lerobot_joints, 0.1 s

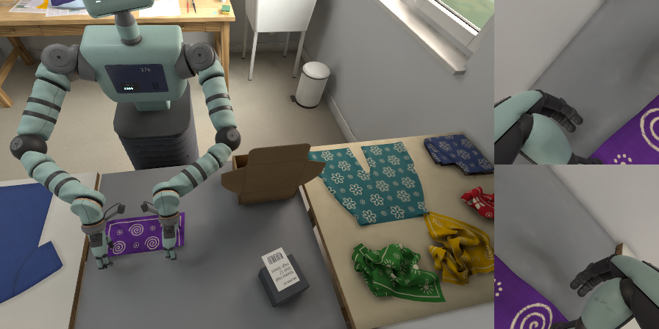R joints 64 34 -60 76 54 -73 79, 627 -116 812, 0 0 -100, 100 2 0, 45, tips 13 11 104, 18 68 105, 3 68 105. L joints 63 27 -57 73 51 -80 84, 625 82 812, 0 0 -100, -100 -4 0, 45, tips 13 -10 104, 18 -68 105, 3 -68 105. Torso joints 236. Base. Camera 947 237 1704, -58 13 -80, 14 99 6
{"right_j1.pos": 63.7, "right_j2.pos": 34.1, "right_j3.pos": -60.2, "right_j4.pos": 75.9, "right_j5.pos": 54.4, "right_j6.pos": -73.0, "right_j7.pos": 78.6, "right_grip.pos": 55, "right_thumb_x.pos": 12.8, "right_thumb_y.pos": 10.6, "right_thumb_z.pos": 104.2, "right_index_x.pos": 17.9, "right_index_y.pos": 67.9, "right_index_z.pos": 105.4, "right_middle_x.pos": 3.3, "right_middle_y.pos": 68.0, "right_middle_z.pos": 105.0, "left_j1.pos": 63.5, "left_j2.pos": 27.2, "left_j3.pos": -57.0, "left_j4.pos": 72.9, "left_j5.pos": 51.0, "left_j6.pos": -79.7, "left_j7.pos": 83.9, "left_grip.pos": 56, "left_thumb_x.pos": 12.6, "left_thumb_y.pos": -10.3, "left_thumb_z.pos": 104.1, "left_index_x.pos": 18.0, "left_index_y.pos": -68.0, "left_index_z.pos": 105.1, "left_middle_x.pos": 3.3, "left_middle_y.pos": -67.7, "left_middle_z.pos": 104.9, "t1.pos": 236.1, "forward.pos": 0.0, "left.pos": 0.0, "turn_left.pos": 0.0}

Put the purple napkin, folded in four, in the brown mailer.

{"right_j1.pos": 65.3, "right_j2.pos": 35.7, "right_j3.pos": -60.5, "right_j4.pos": 78.4, "right_j5.pos": 56.9, "right_j6.pos": -75.3, "right_j7.pos": 80.1, "right_grip.pos": 55, "right_thumb_x.pos": 12.9, "right_thumb_y.pos": 10.7, "right_thumb_z.pos": 104.3, "right_index_x.pos": 17.8, "right_index_y.pos": 68.1, "right_index_z.pos": 105.4, "right_middle_x.pos": 3.1, "right_middle_y.pos": 68.5, "right_middle_z.pos": 104.9, "left_j1.pos": 64.1, "left_j2.pos": 28.3, "left_j3.pos": -55.9, "left_j4.pos": 75.8, "left_j5.pos": 53.0, "left_j6.pos": -83.0, "left_j7.pos": 84.9, "left_grip.pos": 56, "left_thumb_x.pos": 13.1, "left_thumb_y.pos": -10.5, "left_thumb_z.pos": 104.4, "left_index_x.pos": 17.9, "left_index_y.pos": -68.1, "left_index_z.pos": 105.1, "left_middle_x.pos": 3.8, "left_middle_y.pos": -67.8, "left_middle_z.pos": 104.6, "t1.pos": 235.7, "forward.pos": 0.0, "left.pos": 0.0, "turn_left.pos": 0.0}
